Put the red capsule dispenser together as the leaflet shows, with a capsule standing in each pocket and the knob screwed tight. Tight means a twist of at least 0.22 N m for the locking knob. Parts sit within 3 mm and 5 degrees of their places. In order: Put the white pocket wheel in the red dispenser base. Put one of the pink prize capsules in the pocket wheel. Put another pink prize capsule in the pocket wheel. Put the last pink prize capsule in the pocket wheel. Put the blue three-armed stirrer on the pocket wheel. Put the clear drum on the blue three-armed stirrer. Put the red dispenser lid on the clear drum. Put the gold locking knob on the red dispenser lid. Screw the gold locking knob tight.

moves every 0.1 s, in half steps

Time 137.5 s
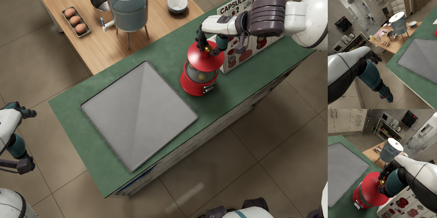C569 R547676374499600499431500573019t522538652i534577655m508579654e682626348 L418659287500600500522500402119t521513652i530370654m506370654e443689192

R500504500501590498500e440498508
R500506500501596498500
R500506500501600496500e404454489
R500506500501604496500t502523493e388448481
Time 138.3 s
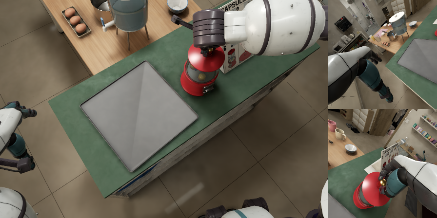C569 R546676375498600500568501574019t515538652i534575654m509580654e644614343 L418659288500600499522499402119t521514652i530370654m506370654e443689192

R501506496499580494500t510521493i498491497e417476469
R499506494499554497500t511522493e442482476
R501506496499528497500t512522493m499485494
Rt513523493i498490497
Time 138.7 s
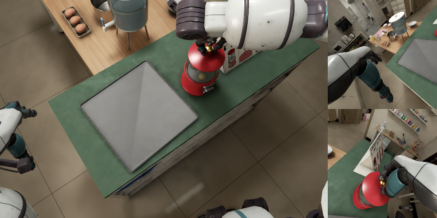C569 R546676375500600501588500548019t515539652i534575654m510581655e632610338 L418659287500600500522500402119t521514652i530370654m506370654e443689192

hold
Rt514523493m498484494
R499504494t511517496i498492498m498488496
Rt504506499i499497499m500496499
R499504494t499500500i499500500m501500500
R499502494t500499500i500501500m501501500
hold
R499500494t501499500i500500499m500500499
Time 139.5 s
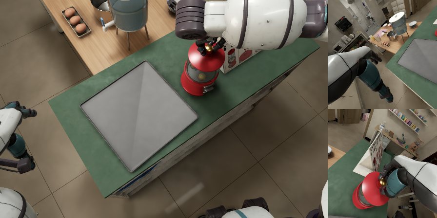C569 R546676375500600501588500547023t514537652i535577655m510583655e632610338 L418659287500600500522500402119t521514652i530370654m506370654e443689192

R498496496t500497499i499502499m500502499
R499486497498496499500t502493500i500509499m499506499
R501472496500492500500t504490501i500514500m499510500e505482492
R507456497500486500500t505488501i499516500m499511500e519472489
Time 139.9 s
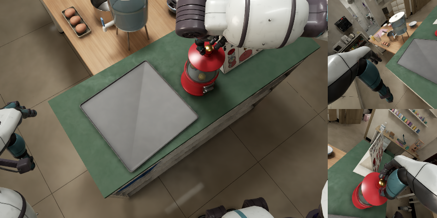C569 R546673374500600500587500550037t517531652i535586654m509589654e632608337 L418659287500600500522500402119t521514652i530370654m506370654e443689192

R517446497500480500500t504488501i499512500m500510500e533468490
R535450497499474502500t503488501i499509501m500509500e558468495
R554460497499470502500t501489500i500508500m500509500e580470498
R567468503500468500500t501493500i500505500m500505500
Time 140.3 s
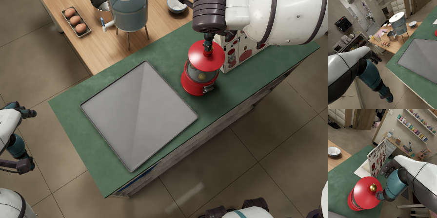C569 R553663374500600500576500565065t521516653i534601655m509602654e644601336 L418659287500600500522500402119t521514652i530370654m506370654e443689192

R570472506500468500500
R569478507498470499500
R566482510498474499500e590494497
R553484506500482500500e571494494
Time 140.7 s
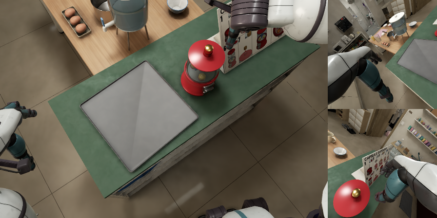C569 R568657375500600500559500581070t521513653i534603654m509604654e665599336 L418659287500600500522500402119t521514652i530370654m506370654e443689192

R538484504499490502500e549496494
R521492502
R504498501
hold
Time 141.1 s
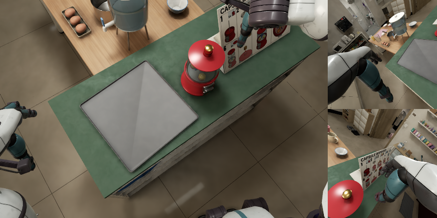C569 R574655375499600500555501583070t521513653i534603654m509604654e672599335 L418659287500600500522500402119t521514652i530370654m506370654e443689192

hold
hold
hold
hold
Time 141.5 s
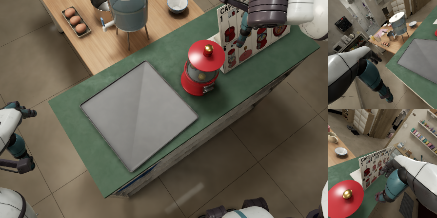C569 R574655376500600500556501583070t521513653i534603654m509604654e672599335 L418659287500600500522500402119t521514652i530370654m506370654e443689192

hold
hold
hold
hold
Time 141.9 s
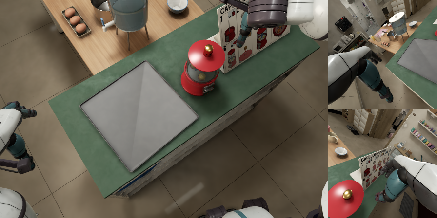C569 R574655376500600500556501583070t521513653i534603654m509604654e672599335 L418659287500600500522500402119t521514652i530370654m506370654e443689192

done
